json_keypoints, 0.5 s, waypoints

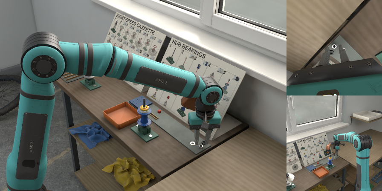R 684 -241 42, 0 0 -100, -86 52 0, 29. Camera -57 -912 873, 48 69 -54, 82 -58 0
{"arm": {"points": [684.3, -240.4, 162.2, 705.1, -253.3, 42.2, 663.5, -228.1, 42.2]}}

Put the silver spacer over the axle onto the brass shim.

{"arm": {"points": [684.3, -240.5, 141.4, 705.2, -253.6, 21.5, 663.6, -228.3, 21.4]}}
